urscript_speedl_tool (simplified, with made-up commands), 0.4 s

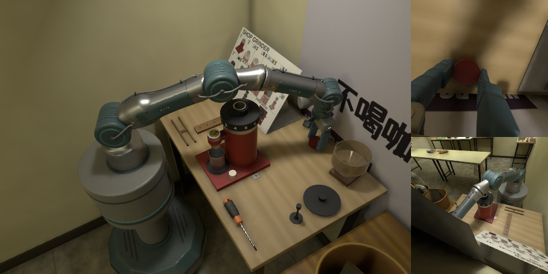R 339 954 867, -4 99 13, -31 -14 94, 51. Base. Camera 980, -7 73 68, 100 10 0

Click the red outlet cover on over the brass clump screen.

speedl(in_tool([0.055, 0.009, -0.164, 0.00, 0.01, -0.04]), a=5)
rq_move(134)
set_base([0.000, 0.000, 0.000])
